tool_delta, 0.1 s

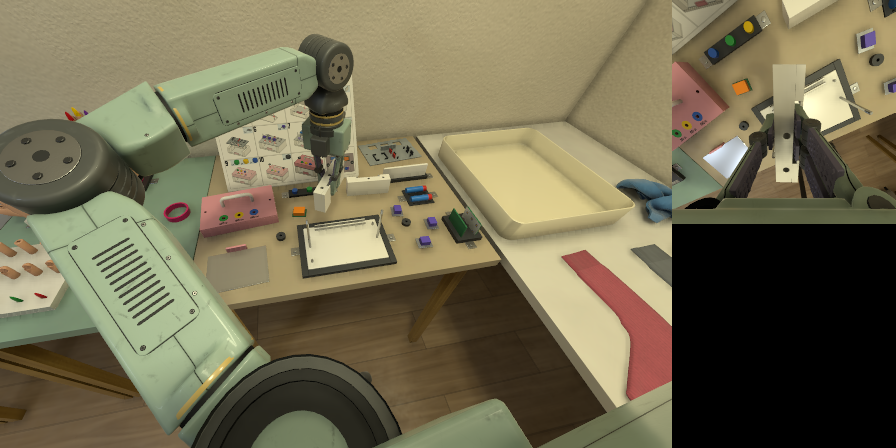R -18 386 470, 0 100 1, 94 1 -33, 18. Base. Camera 544, 0 75 66, 100 0 0

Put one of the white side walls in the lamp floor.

R448489497500499462482
